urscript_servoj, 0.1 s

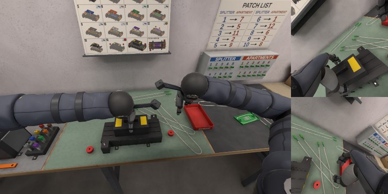R joints 71 68 -60 134 55 -107 90, 445 -310 138, 0 0 -100, 81 -58 1, 38, tips 15 21 124, 24 73 125, 6 73 125, -10 40 66, -22 40 59. L joints 98 9 -96 108 59 -80 88, 474 -89 109, 0 0 -100, -97 26 0, 80, tips 15 1 124, 24 -94 125, 6 -94 125, -10 -40 66, -21 -39 60. Torso joints 646. Base. Head -20 39. Camera 131 -30 519, 73 -27 -62, -35 -94 0
servoj([1.2396, 1.1905, -1.0539, 2.3468, 0.9569, -1.8675, 1.5703]) # right
rq_move(155) # right
set_thumb([0.015, 0.021, 0.124]) # right
set_index([0.024, 0.073, 0.125]) # right
set_middle([0.006, 0.073, 0.125]) # right
set_ring([-0.010, 0.040, 0.066]) # right
set_little([-0.022, 0.040, 0.059]) # right
servoj([1.7047, 0.1646, -1.6727, 1.8765, 1.0216, -1.4039, 1.5336]) # left
rq_move(43) # left
set_thumb([0.015, 0.001, 0.124]) # left
set_index([0.024, -0.094, 0.125]) # left
set_middle([0.006, -0.094, 0.125]) # left
set_ring([-0.010, -0.040, 0.066]) # left
set_little([-0.021, -0.039, 0.060]) # left
set_torso([0.646])
set_base([0.000, 0.000, 0.0000])
set_head([-0.3565, 0.6749])

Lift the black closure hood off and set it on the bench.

set_ring([-0.010, 0.040, 0.065]) # right
set_little([-0.021, 0.040, 0.059]) # right
servoj([1.6846, 0.1630, -1.6888, 1.8783, 0.9944, -1.3965, 1.5460]) # left
rq_move(42) # left
set_index([0.024, -0.095, 0.125]) # left
set_base([0.000, 0.000, -0.0003])
